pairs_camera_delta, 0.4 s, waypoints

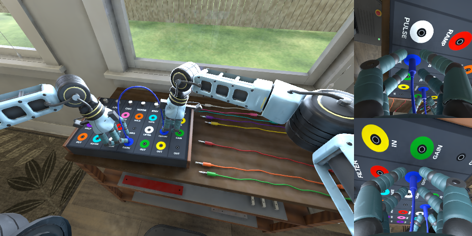R -33 30 559, -26 66 71, 9 75 -66, 18, tips 19 -18 131, 19 17 131, -19 16 131, -19 -16 131. L -202 70 525, 26 63 73, -10 -74 67, 18, tips 19 17 131, 19 -17 131, -19 -16 131, -19 16 131. Base. Camera 535, 0 -67 -75

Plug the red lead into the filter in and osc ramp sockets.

R: position x=+0 y=-10 z=-12 rotation rx=+0.0 ry=+0.1 rz=-0.1 grip=+3 thumb thumb_x=+0 thumb_y=-1 thumb_z=+0 index index_x=+0 index_y=+2 index_z=+0 middle middle_x=+0 middle_y=+2 middle_z=+0 ring ring_x=+0 ring_y=-2 ring_z=+0 | L: position x=+0 y=-11 z=-13 rotation rx=+0.0 ry=-0.1 rz=+0.1 grip=+3 thumb thumb_x=+0 thumb_y=+1 thumb_z=+0 index index_x=+0 index_y=-2 index_z=+0 middle middle_x=+0 middle_y=-1 middle_z=+0 ring ring_x=+0 ring_y=+1 ring_z=+0
